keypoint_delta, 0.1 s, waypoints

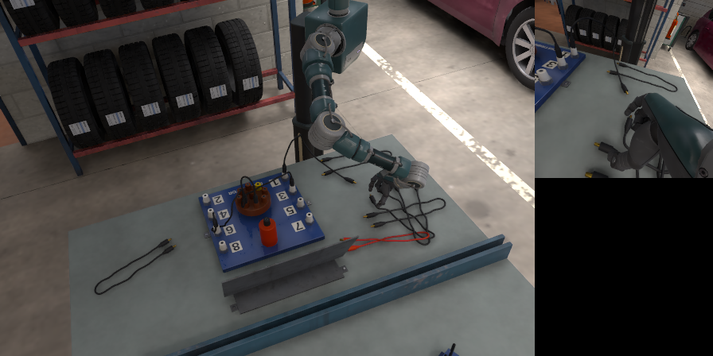R 274 1225 1182, -39 92 -9, -17 2 99, 46, tips 15 5 122, 15 88 123, 6 44 75, -10 40 66, -22 39 59. Base. Camera 1283, -6 68 73, 100 9 0

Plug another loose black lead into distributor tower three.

R489537496489497504489495495t500500500i500500500m500500500r500500499l500500500 B499500500
